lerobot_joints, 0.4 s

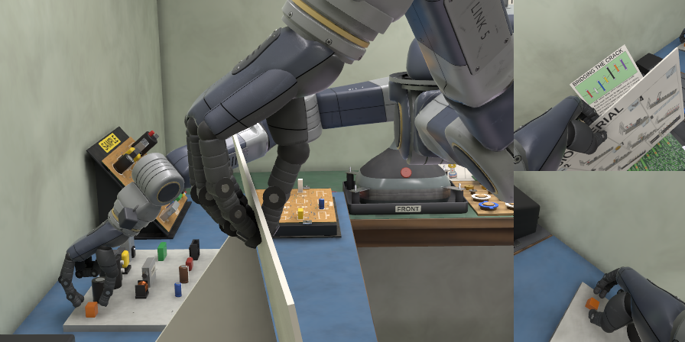R joints -20 80 -99 31 61 -47 52, 653 159 44, 5 1 -100, 97 25 5, 28, tips 15 25 124, 23 68 125, 7 68 125, -10 40 66, -21 39 60. L joints 104 100 -39 36 84 -110 -45, 170 716 377, -3 -10 -99, -97 -24 5, 0, tips 15 -39 123, 20 -52 125, 4 -50 124, -13 -48 122, -28 -50 109. Torso joints 543. Base. Camera 7 1209 531, 30 -93 -22, -95 -30 -3
{"right_j1.pos": -19.7, "right_j2.pos": 80.0, "right_j3.pos": -98.6, "right_j4.pos": 30.6, "right_j5.pos": 61.0, "right_j6.pos": -47.2, "right_j7.pos": 51.9, "right_grip.pos": 29, "right_thumb_x.pos": 15.1, "right_thumb_y.pos": 25.4, "right_thumb_z.pos": 124.3, "right_index_x.pos": 23.4, "right_index_y.pos": 68.2, "right_index_z.pos": 125.1, "right_middle_x.pos": 6.8, "right_middle_y.pos": 67.9, "right_middle_z.pos": 125.0, "right_ring_x.pos": -9.7, "right_ring_y.pos": 40.1, "right_ring_z.pos": 65.7, "right_little_x.pos": -21.4, "right_little_y.pos": 39.1, "right_little_z.pos": 59.7, "left_j1.pos": 104.5, "left_j2.pos": 100.2, "left_j3.pos": -38.8, "left_j4.pos": 36.1, "left_j5.pos": 84.4, "left_j6.pos": -109.8, "left_j7.pos": -45.0, "left_grip.pos": 0, "left_thumb_x.pos": 14.6, "left_thumb_y.pos": -39.4, "left_thumb_z.pos": 123.4, "left_index_x.pos": 20.4, "left_index_y.pos": -51.8, "left_index_z.pos": 124.5, "left_middle_x.pos": 3.6, "left_middle_y.pos": -50.0, "left_middle_z.pos": 123.7, "left_ring_x.pos": -12.7, "left_ring_y.pos": -47.7, "left_ring_z.pos": 121.6, "left_little_x.pos": -27.9, "left_little_y.pos": -49.7, "left_little_z.pos": 109.4, "t1.pos": 542.9, "forward.pos": 0.0, "left.pos": 0.0, "turn_left.pos": 0.0}

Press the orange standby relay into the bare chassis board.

{"right_j1.pos": -20.3, "right_j2.pos": 78.7, "right_j3.pos": -98.5, "right_j4.pos": 29.3, "right_j5.pos": 60.4, "right_j6.pos": -46.0, "right_j7.pos": 52.0, "right_grip.pos": 16, "right_thumb_x.pos": 15.1, "right_thumb_y.pos": 32.2, "right_thumb_z.pos": 124.4, "right_index_x.pos": 23.4, "right_index_y.pos": 62.7, "right_index_z.pos": 125.2, "right_middle_x.pos": 6.8, "right_middle_y.pos": 61.1, "right_middle_z.pos": 125.1, "right_ring_x.pos": -9.7, "right_ring_y.pos": 40.1, "right_ring_z.pos": 65.8, "right_little_x.pos": -21.0, "right_little_y.pos": 39.0, "right_little_z.pos": 59.2, "left_j1.pos": 104.5, "left_j2.pos": 100.3, "left_j3.pos": -38.7, "left_j4.pos": 36.1, "left_j5.pos": 84.5, "left_j6.pos": -109.9, "left_j7.pos": -44.9, "left_grip.pos": 0, "left_thumb_x.pos": 15.6, "left_thumb_y.pos": -72.9, "left_thumb_z.pos": 105.4, "left_index_x.pos": 19.2, "left_index_y.pos": -27.7, "left_index_z.pos": 110.6, "left_middle_x.pos": 4.6, "left_middle_y.pos": -42.1, "left_middle_z.pos": 119.1, "left_ring_x.pos": -11.6, "left_ring_y.pos": -43.1, "left_ring_z.pos": 119.2, "left_little_x.pos": -27.8, "left_little_y.pos": -49.7, "left_little_z.pos": 109.4, "t1.pos": 543.0, "forward.pos": -0.1, "left.pos": -0.2, "turn_left.pos": 0.0}
